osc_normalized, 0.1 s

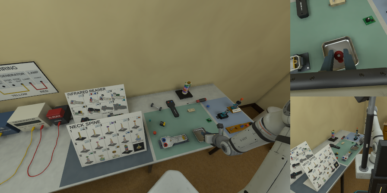R 513 196 75, 42 52 -75, 79 -62 1, 22. Base. Head 50 46. Camera -24 211 797, 44 53 -72, 77 -64 0

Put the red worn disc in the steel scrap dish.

[-0.001, -0.001, -0.006, 0.000, 0.000, 0.000, 0.68, 0.000, 0.000, 0.000, 0.000, 0.000]
